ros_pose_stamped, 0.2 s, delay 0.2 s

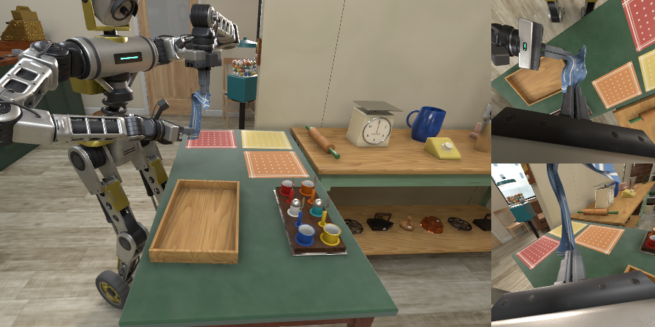R 356 0 208, 23 94 -26, 97 -23 1, 2. L 407 22 348, 0 -1 -100, 21 98 -1, 2. Base. Camera 909 -700 543, -38 80 -46, 89 45 4
right_pose: {position: {x: 0.3562, y: -0.0005, z: 0.2078}, orientation: {x: -0.623, y: -0.494, z: -0.477, w: 0.374}}
right_gripper: {position: 0.0018}
left_pose: {position: {x: 0.4067, y: 0.0216, z: 0.3475}, orientation: {x: 0.105, y: 0.994, z: -0.003, w: 0.002}}
left_gripper: {position: 0.0021}
base: {forward: 0.0000, left: 0.0000, turn_left: 0.000}

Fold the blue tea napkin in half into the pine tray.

right_pose: {position: {x: 0.3603, y: -0.0098, z: 0.2089}, orientation: {x: -0.628, y: -0.521, z: -0.454, w: 0.358}}
right_gripper: {position: 0.0000}
left_pose: {position: {x: 0.4043, y: 0.0255, z: 0.3462}, orientation: {x: 0.049, y: 0.999, z: -0.003, w: 0.003}}
left_gripper: {position: 0.0000}
base: {forward: 0.0002, left: 0.0001, turn_left: 0.000}
